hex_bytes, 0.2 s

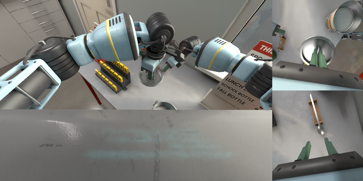R 199 529 508, -23 95 23, 74 1 67, 46. L 66 392 326, -1 100 0, -54 0 -84, 4. Base. Camera 622, 0 84 54, 100 0 0

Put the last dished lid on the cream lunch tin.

89690A9388228707859469F18FE81880680A97AFFF800800800
